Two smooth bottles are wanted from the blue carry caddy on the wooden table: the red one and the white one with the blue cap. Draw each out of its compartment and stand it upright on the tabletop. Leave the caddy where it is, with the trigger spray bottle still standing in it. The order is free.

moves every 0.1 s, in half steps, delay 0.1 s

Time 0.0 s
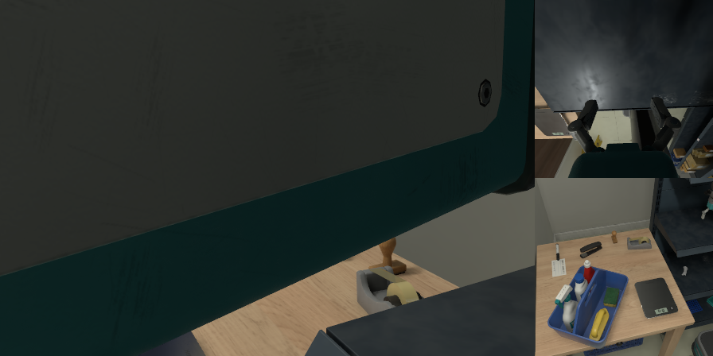C514 R559547331500600500540500408070e540499316

hold
R485500504500498500500
R460500511500492500500
R432500521500488500500
R408500527500486500500
R399500533500484500500
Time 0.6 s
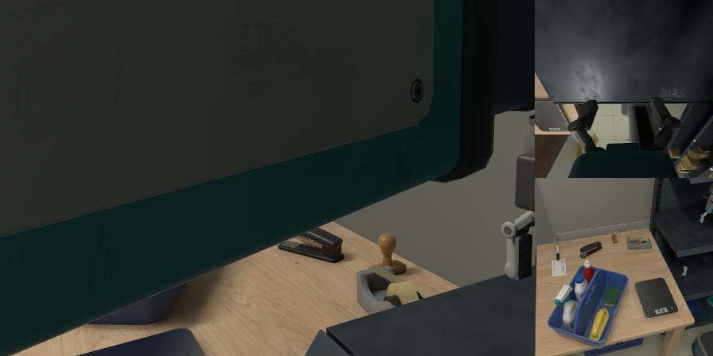C514 R546547335500600499546499411070e529499318

R396500539500484500500
R401500546500484500500
R402500552502484502500
R403500556502484502500
R406500561500484500500
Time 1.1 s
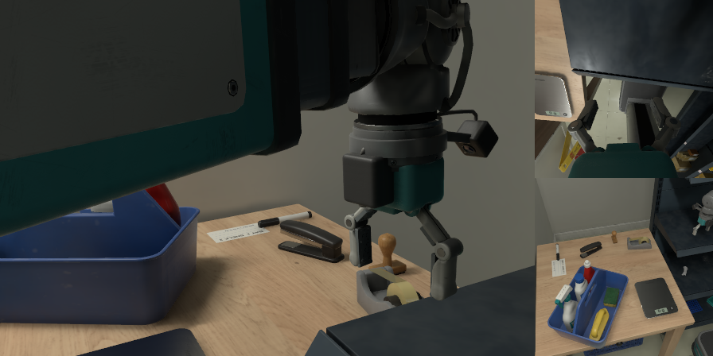C514 R519547348500600499559499419070e506499328

R412500566500484500500
R415500571502484502500
R418500575502484502500
R422500578500484500500
R425500584500484500500
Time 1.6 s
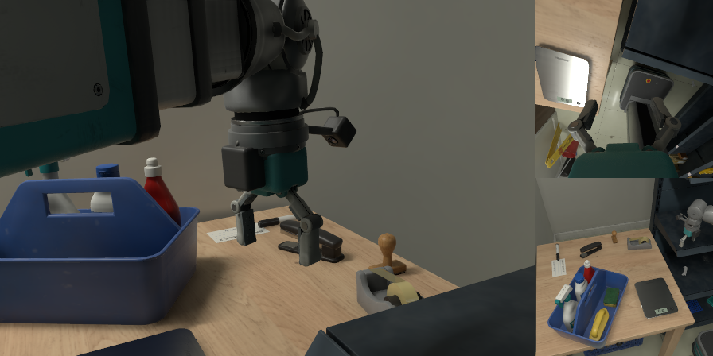C514 R496547367501600499571499429070e487499344

R431500586502486502500
R434500590502484502500
R435500592500484500500
R439500595500484500500
R443500596502484502500
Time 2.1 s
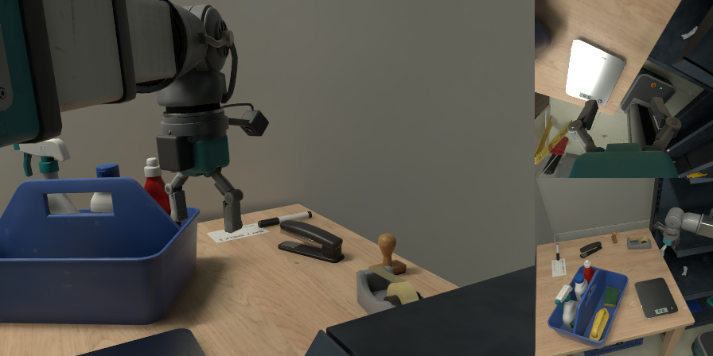C514 R478547391501600499580499440070e473499367

R447500596502484502500
R451500597500484500500
R453500599500484500500
R456500600500484500500
R458500602502484500500
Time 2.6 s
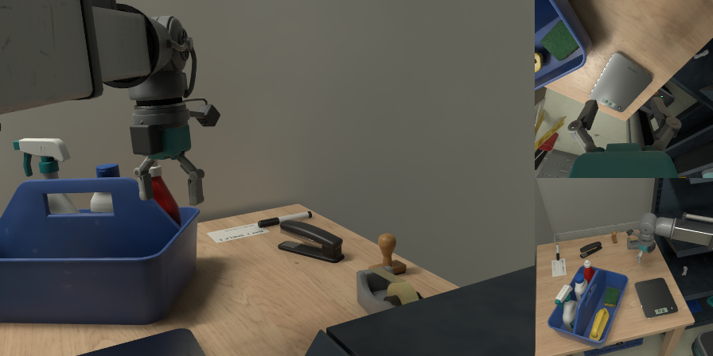C514 R465547417501600499588499453070e462499393

R460500603502484500500
R462500605500484502500
R466500604500486500500
R470500606502486500500
R470500604502484500500
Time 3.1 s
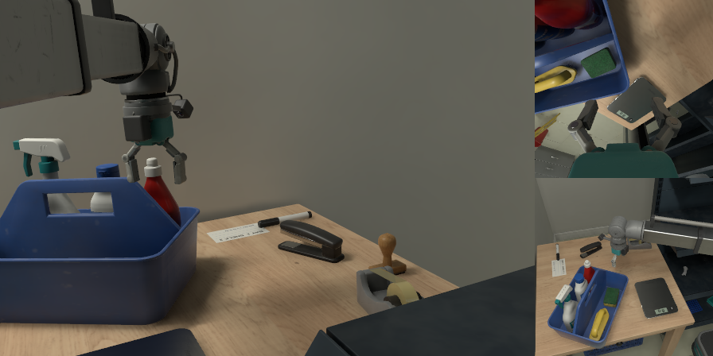C514 R455547446501600500594499466070e454499421

R474500605500484500500
R474500605500484500500
R477500598500484500500
R482500580500484500500
R488500561502486500500
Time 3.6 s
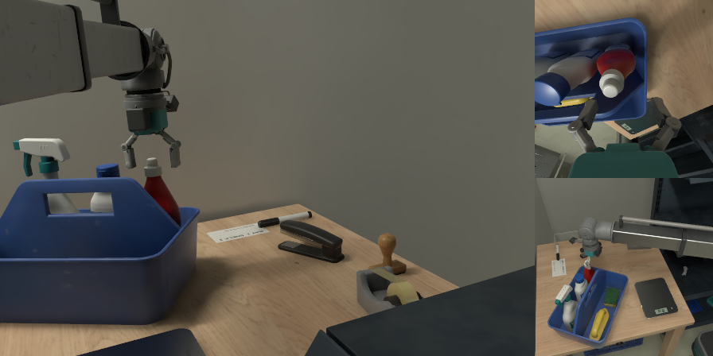C514 R449547472501600499598499481070e448499448

R491500543502490500500
R494498525500492500500
R498500510
hold
hold
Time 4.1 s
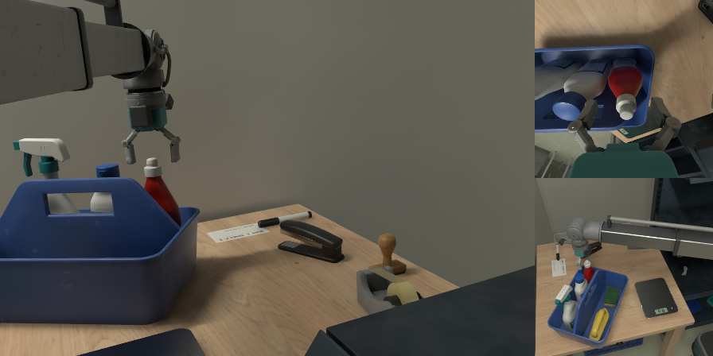C514 R448547479501600500599499487070e447499454

hold
R500502500
R500506500
R500506500
hold
hold
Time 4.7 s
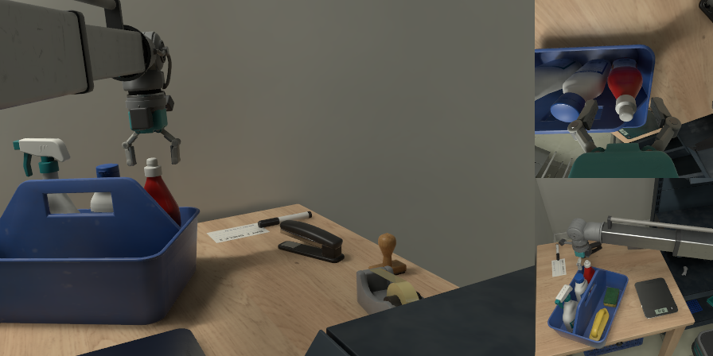C514 R448548479501600500599499486070e447500454

R502500488500500500486
R504500478500500500460
R503500482500500500460
R501498494500500500460
R500500500500500500460
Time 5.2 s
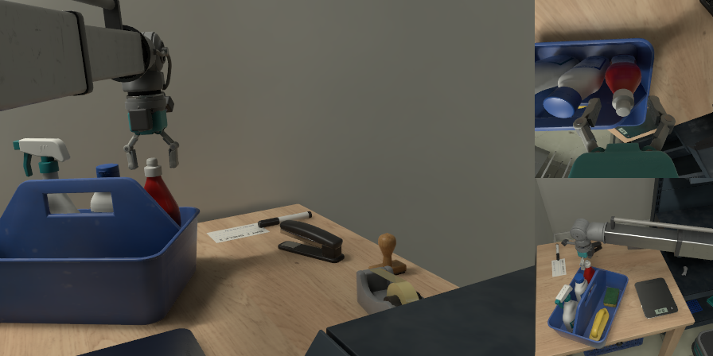C514 R448548476501600500599499487055e448500451

R500500500500500500460
R500500500500500500460
R500500500500500500468
hold
hold
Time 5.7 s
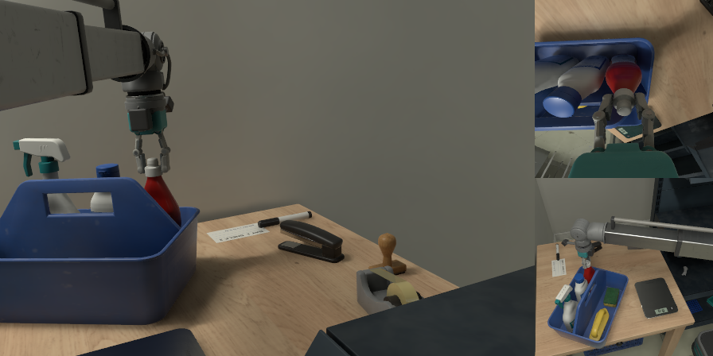C514 R448548476501600500599499487030e448500451

hold
R500496500
R500486500e500486498
R500472498e500472498
R500456498e500462498
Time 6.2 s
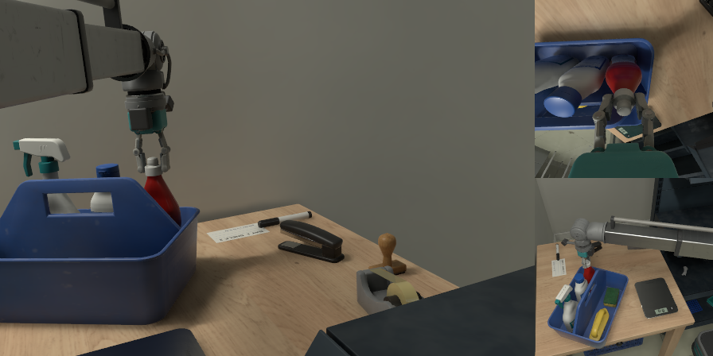C514 R448547476501600500599499487030e448497451

R500442498e500456498
R500436500e500454500
R500436500e500456500
R500436500e500456500
R500436498e500456498
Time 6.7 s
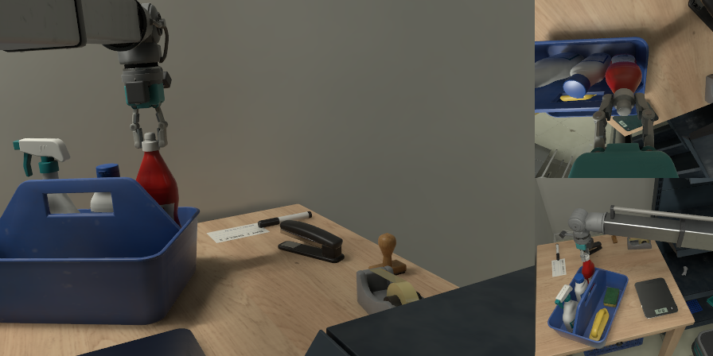C514 R448535476501600500599499487030e448484451

R498436498e500456498
R498438498e500456498
R500438500e500456498
R500440500e502456500
R500446498e500456498
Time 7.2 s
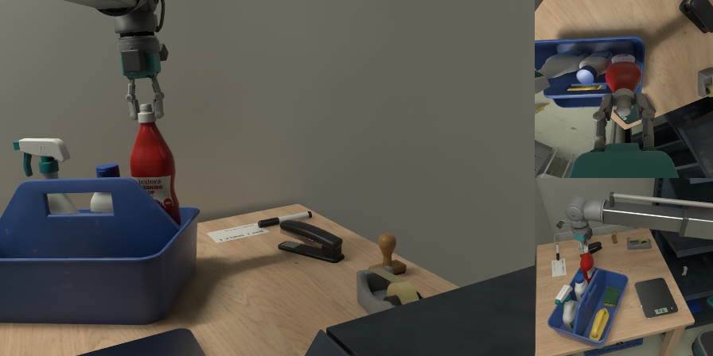C514 R448522476501600500599499487030e448472451

R500460498e500466498
Re500484498
hold
hold
hold
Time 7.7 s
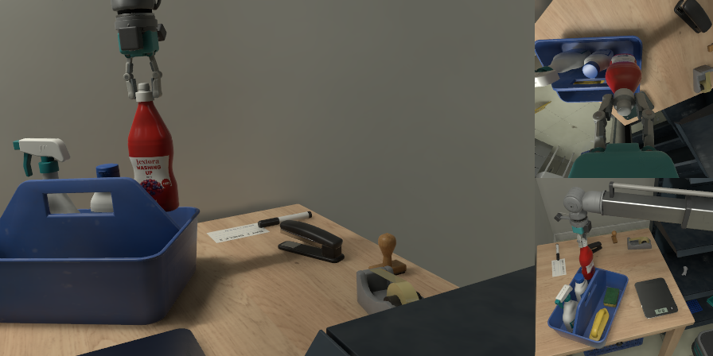C514 R448516476501600500599499487030e448467451

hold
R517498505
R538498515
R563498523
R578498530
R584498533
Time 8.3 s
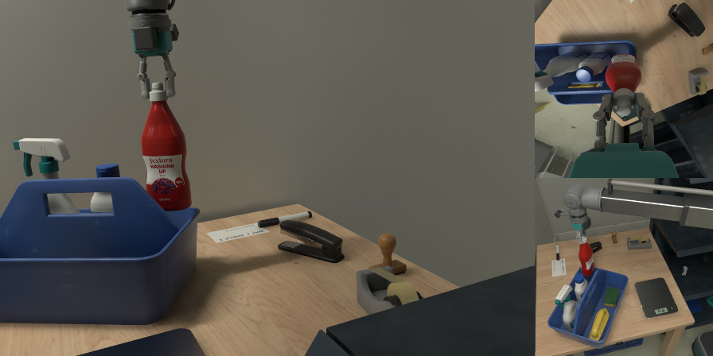C514 R458516479500600500599500487030e458467456

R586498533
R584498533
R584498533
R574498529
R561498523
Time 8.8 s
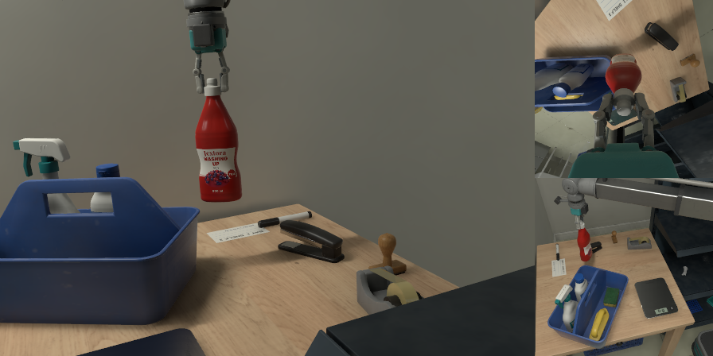C514 R483516489500600500599500487030e479467465

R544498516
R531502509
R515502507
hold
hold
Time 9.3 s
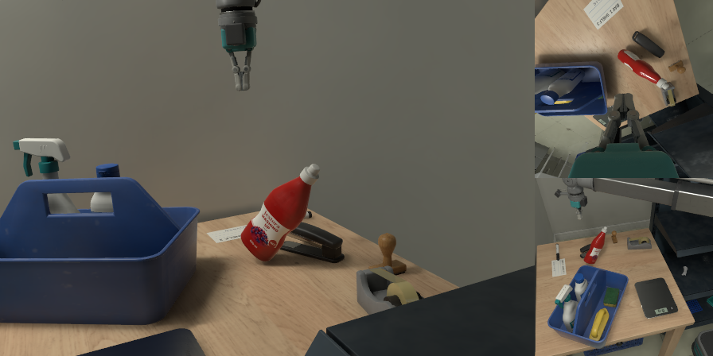C514 R490516492500600500599500487000e485467468

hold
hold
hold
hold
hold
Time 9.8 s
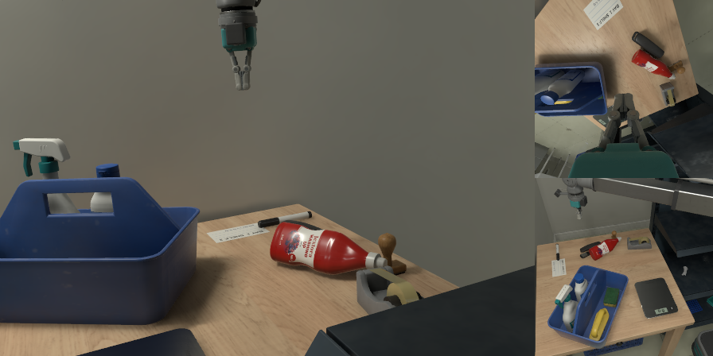C514 R490516492500600500599500487000e485467468

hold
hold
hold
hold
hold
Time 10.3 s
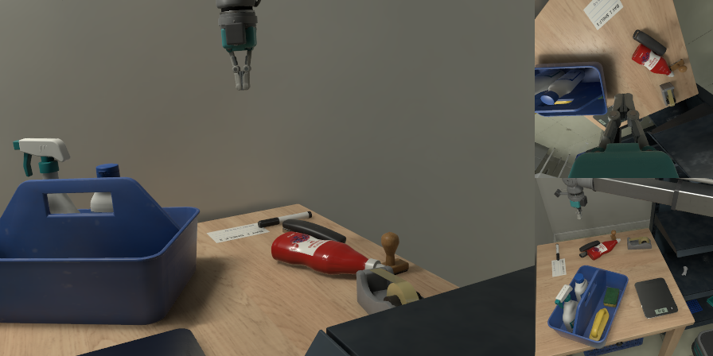C514 R490516492500600500599500487000e485467468

R500500500
R500504500
R500514500e500514500
R500524500e500524500
R500534500e500534500
R500542500e500540500
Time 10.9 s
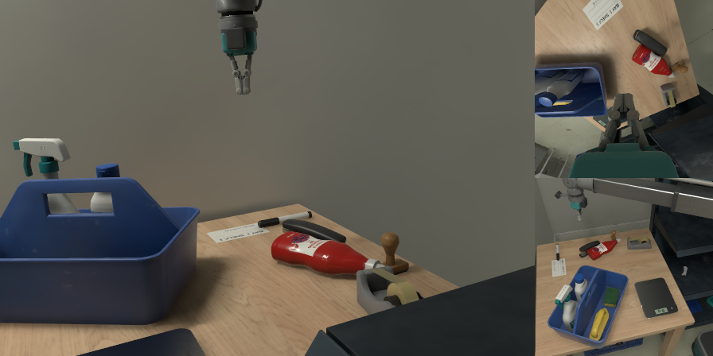C514 R490520492500600500599500487000e485472468

R500550500e500544500
R500556500e500546500
R500558500e500544500
R500556500e500544500
R500558500e500544500
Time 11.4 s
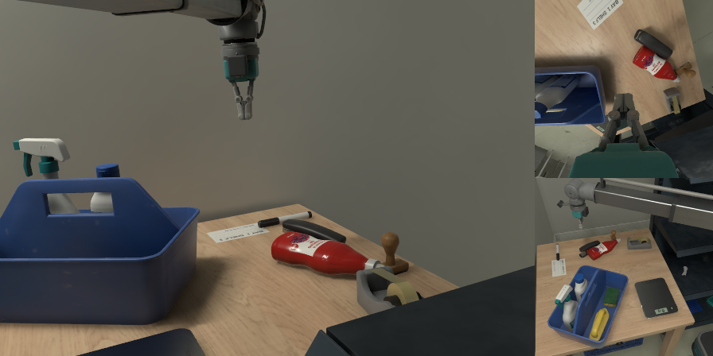C514 R490532492500600500599500487000e485485468

R500556500e500544500
R500556500e500544500
R500558500e500544500
R500558500e500544500
R500558498e500544500
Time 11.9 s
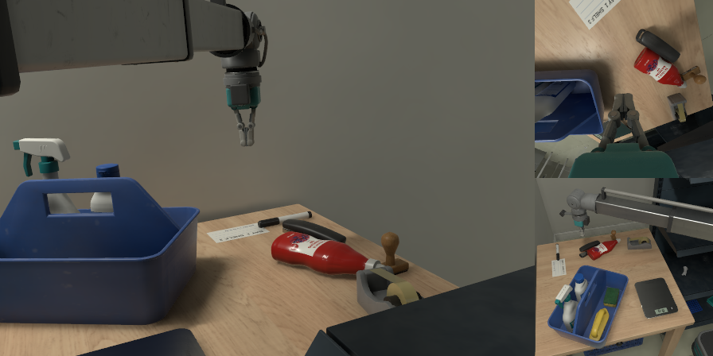C514 R490545492500600500599500487000e485497468

R500558498e500544500
R500558500e500544500
R500558500e500544502
R500556500e500544500
R500558500e500544500
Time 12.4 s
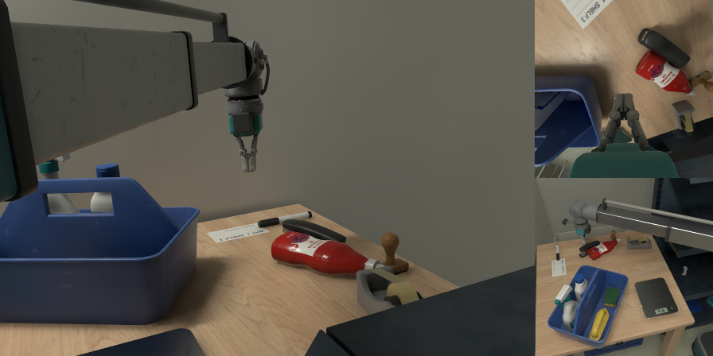C514 R490557492500600500599500487000e485510468

R500556500e500544500
R500556500e500544500
R500556500e500544500
R500556500e500544500
R500556500e500544500
